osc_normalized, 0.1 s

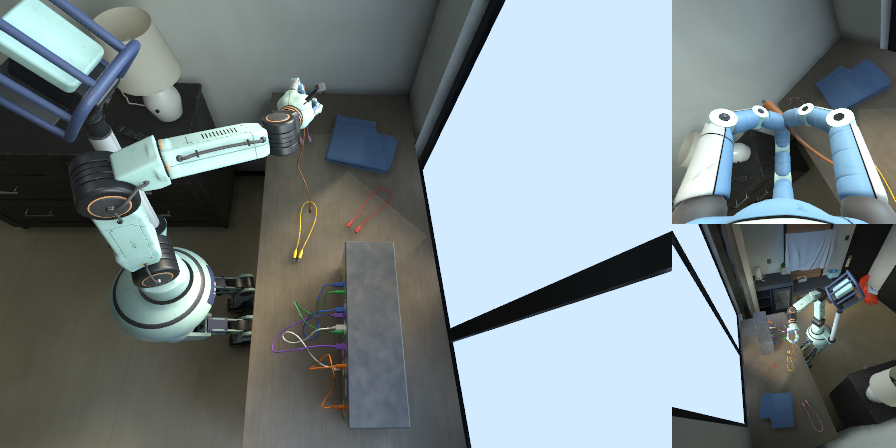R 458 296 558, 33 85 -41, 16 -48 -86, 2, tips 0 -8 131, 8 2 134, -10 3 134. Base. Camera 369 -411 1208, 13 43 -89, 98 -20 5

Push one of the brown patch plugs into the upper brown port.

[0.002, -0.002, 0.164, 0.037, -0.074, -0.031, 1.00, 0.000, 0.000, 0.000, 0.000, 0.000, 0.000, 0.000, 0.000, 0.000, 0.000, 0.000, 0.000]
